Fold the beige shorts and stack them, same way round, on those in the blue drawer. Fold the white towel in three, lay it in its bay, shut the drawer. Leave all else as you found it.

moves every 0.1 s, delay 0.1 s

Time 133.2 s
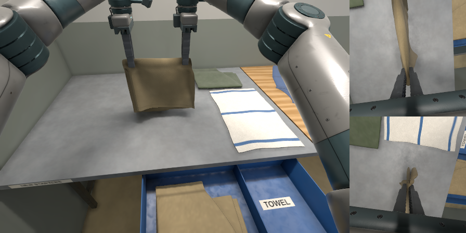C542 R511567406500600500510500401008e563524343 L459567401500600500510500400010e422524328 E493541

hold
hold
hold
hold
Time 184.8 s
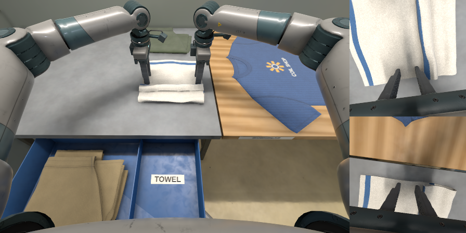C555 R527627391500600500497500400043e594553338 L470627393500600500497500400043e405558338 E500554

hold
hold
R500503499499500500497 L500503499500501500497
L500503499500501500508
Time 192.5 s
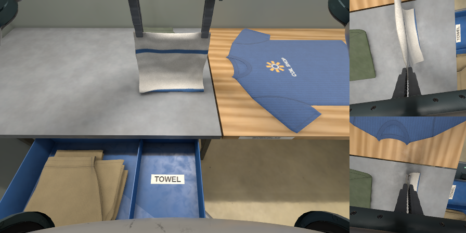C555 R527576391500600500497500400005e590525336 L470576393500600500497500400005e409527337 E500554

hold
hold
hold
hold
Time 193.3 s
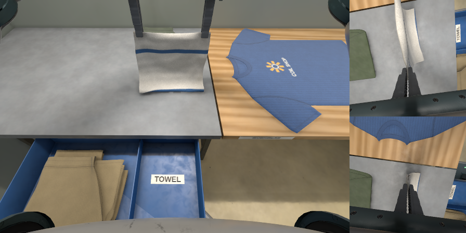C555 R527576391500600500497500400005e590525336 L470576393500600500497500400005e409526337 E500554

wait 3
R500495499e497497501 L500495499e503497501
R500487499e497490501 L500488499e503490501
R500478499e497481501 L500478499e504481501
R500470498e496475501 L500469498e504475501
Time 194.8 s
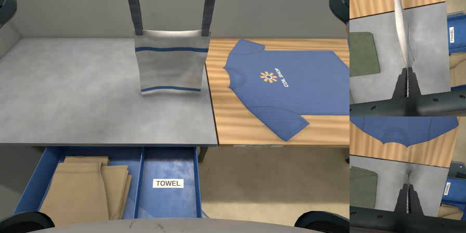C556 R527574391500600500497500400005e590524335 L470574393500600500497500400005e409525336 E500554

R500482499e498481502 L500482499e502482502
hold
hold
hold
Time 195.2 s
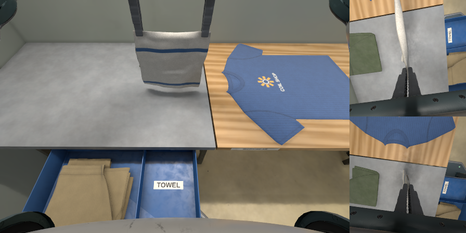C555 R527575391500600500497500400005e590525336 L470575393500600500497500400005e409526336 E500554

hold
hold
hold
hold
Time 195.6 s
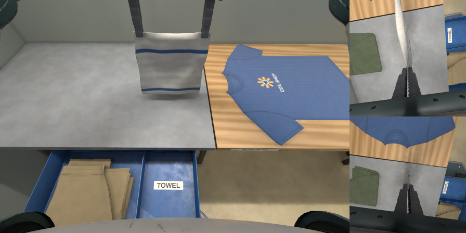C556 R527576391500600500497500400005e590525336 L470575393500600500497500400005e409526336 E500554

hold
hold
hold
hold
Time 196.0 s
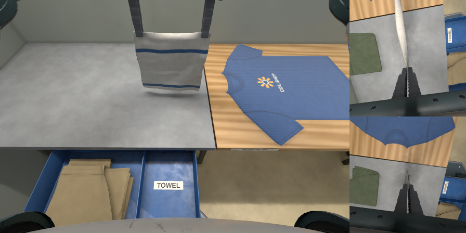C555 R527575391500600500497500400005e590525336 L470575393500600500497500400005e409526336 E500554

hold
hold
hold
hold
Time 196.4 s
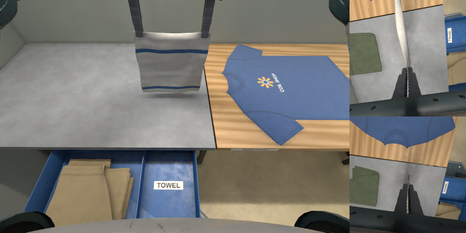C555 R527575391500600500497500400005e590525336 L470575393500600500497500400005e409526336 E500554

hold
hold
hold
hold
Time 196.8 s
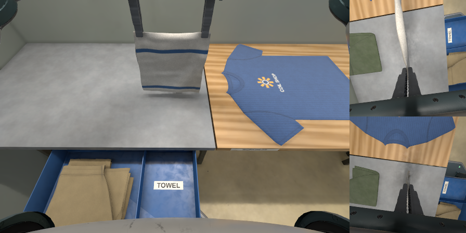C555 R527575391500600500497500400005e590525336 L470575393500600500497500400005e409526336 E500554

hold
hold
hold
hold
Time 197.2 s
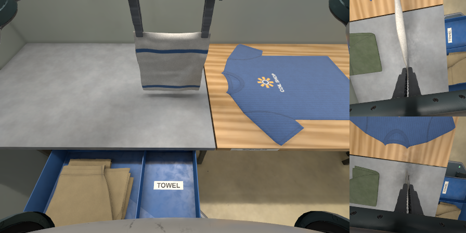C555 R527575391500600500497500400005e590525336 L470575393500600500497500400005e409526336 E500554

hold
hold
hold
hold
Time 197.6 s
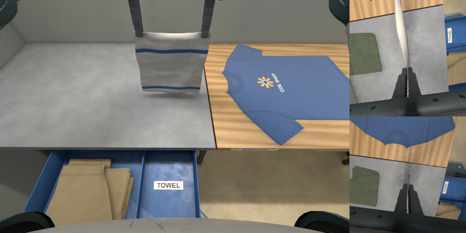C555 R527575391500600500497500400005e590525336 L470575393500600500497500400005e409526336 E500554

hold
hold
hold
hold
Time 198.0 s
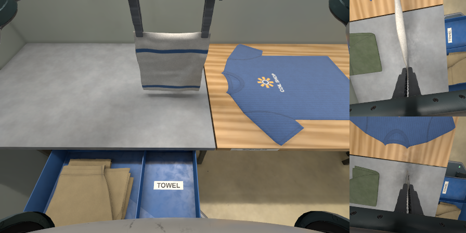C555 R527575391500600500497500400005e590525336 L470575393500600500497500400005e409526336 E500554

hold
hold
hold
hold
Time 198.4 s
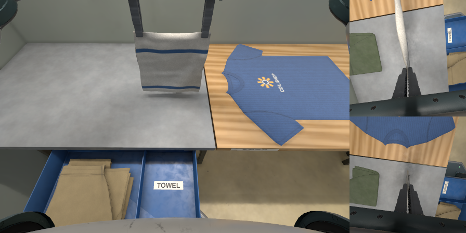C555 R527575391500600500497500400005e590525336 L470575393500600500497500400005e409526336 E500554

hold
hold
hold
hold
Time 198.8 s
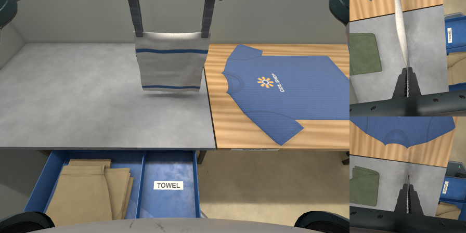C555 R527575391500600500497500400005e590525336 L470575393500600500497500400005e409526336 E500554

hold
hold
B498501501
B491502502
B480504505
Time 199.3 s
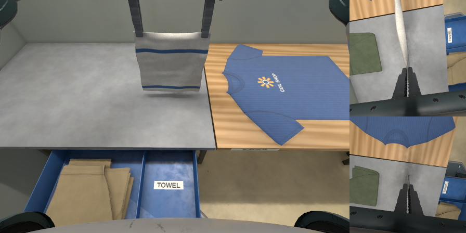C556 R527576391500600500497500400005e590525335 L470576393500600500497500400005e409526336 E500554

B468506508
B457509511
B448510513
B442511515
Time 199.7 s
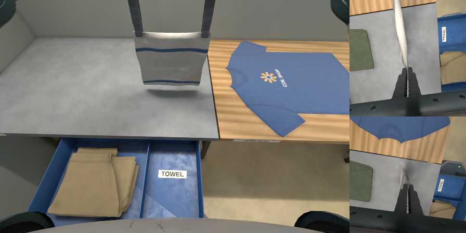C556 R527575390500600500497500400005e592524337 L470575392500600500497500400005e409526338 E500554

B438512516
B436513517
B435513517
B437512516
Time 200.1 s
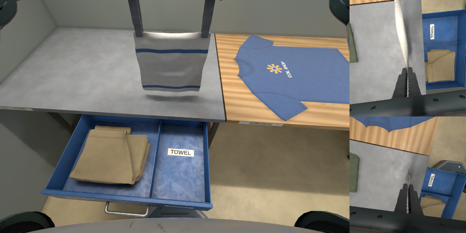C556 R527575391500600500497500400005e592525338 L470575393500600500497500400005e410526340 E500554

B440511515
B447510514
B455509512
B464508509
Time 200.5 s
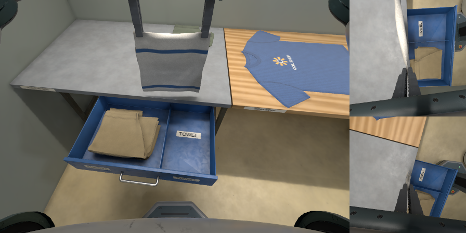C555 R527575392500600500497500400005e591525339 L470575393500600500497500400005e410527340 E500554

L501501501 B475505506
B487503504
hold
hold
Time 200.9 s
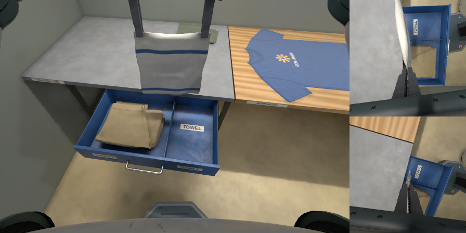C555 R527575392500600500497500400005e590525337 L470575394500600500497500400005e410527338 E500554

hold
hold
hold
hold
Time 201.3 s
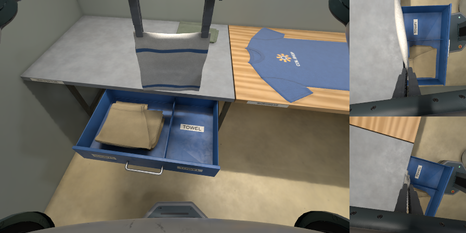C556 R527576391500600500497500400005e590525335 L470575393500600500497500400005e409526336 E500554

hold
hold
hold
hold
